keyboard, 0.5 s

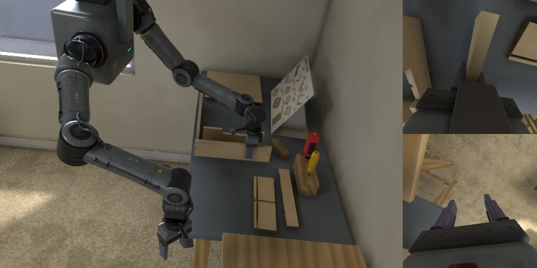R -4 1049 765, 0 100 0, -78 0 -62, 64. L 304 1136 1355, 0 100 0, -5 0 -100, 19. Base. Camera 1192, 5 61 79, 100 -8 0

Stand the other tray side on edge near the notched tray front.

L> a2 f19 x19
